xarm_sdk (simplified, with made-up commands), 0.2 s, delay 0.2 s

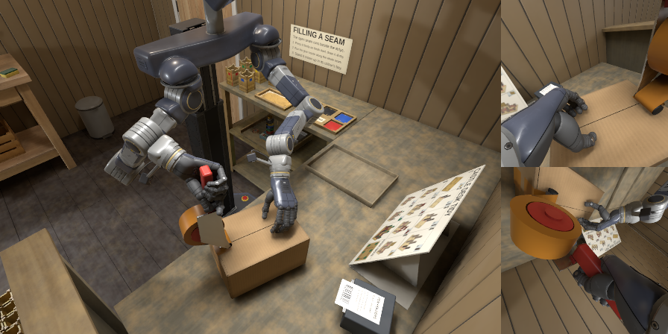R 502 -452 380, 92 -33 -19, 20 84 -51, 0, tips 43 71 89, 22 54 124, 7 28 79, -9 28 78, -19 29 76. L 511 -279 163, -6 -44 -89, -92 38 -12, 47, tips 16 -16 124, 21 -78 125, 4 -78 125, -13 -78 121, -27 -81 109. Base. Camera 833 -681 862, -52 53 -67, 74 68 -3
right.set_servo_cartesian([501.9, -452.4, 380.4, -109.9, 57.0, -126.7])
right.set_gripper_position(0)
right.move_thumb(42.7, 70.9, 88.7)
right.move_index(22.0, 54.4, 124.2)
right.move_middle(6.6, 28.2, 78.8)
right.move_ring(-8.8, 27.5, 77.6)
right.move_little(-19.0, 28.7, 75.7)
left.set_servo_cartesian([510.6, -278.6, 163.1, -172.3, -25.4, -115.9])
left.set_gripper_position(418)
left.move_thumb(15.5, -15.9, 123.7)
left.move_index(20.6, -78.3, 125.2)
left.move_middle(4.1, -78.0, 125.1)
left.move_ring(-12.6, -78.0, 120.9)
left.move_little(-27.3, -81.0, 109.2)
base.move(0.0, 0.0, 0.0)

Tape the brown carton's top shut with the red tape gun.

right.set_servo_cartesian([522.4, -405.2, 377.7, -108.9, 52.1, -125.4])
right.move_thumb(40.5, 85.6, 68.2)
right.move_index(22.1, 53.1, 124.5)
right.move_middle(6.3, 27.5, 73.6)
right.move_ring(-9.4, 26.1, 72.2)
right.move_little(-16.8, 27.6, 69.4)
left.set_servo_cartesian([511.5, -278.0, 155.2, -173.4, -25.5, -115.3])
left.set_gripper_position(424)
left.move_thumb(15.0, -15.0, 123.7)
left.move_index(20.6, -78.1, 125.2)
left.move_middle(4.2, -78.0, 125.1)
left.move_ring(-14.6, -85.0, 122.9)
left.move_little(-27.2, -80.6, 108.8)
